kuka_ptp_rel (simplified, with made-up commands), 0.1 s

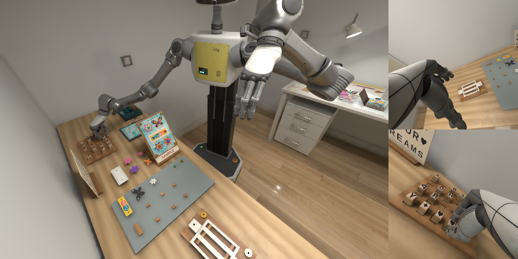R joints 19 37 -7 89 23 -69 27, 667 -489 43, -1 0 -100, 97 -25 -1, 4, tips 16 36 134, 17 65 135, 7 47 78, -11 44 70. L joints 55 71 -15 122 73 -103 50, 593 356 474, 0 0 -100, -100 0 0, 104, tips 9 10 133, 25 -112 135, 7 -113 135, -11 -113 131. Torso joints 797. Base. Camera 1015 451 712, -65 -43 -63, -52 85 -4

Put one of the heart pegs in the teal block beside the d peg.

R: PTP_REL {A1 0.11, A2 0.24, A3 0.16, A4 0.68, A5 0.21, A6 -0.77, A7 0.12}
R: GRIP(0.0)
R: SET_index({index_x 0.1, index_y -0.9, index_z -0.1})
R: SET_middle({middle_x 0.0, middle_y 0.1, middle_z -1.3})
R: SET_ring({ring_x 0.0, ring_y 0.0, ring_z -1.5})
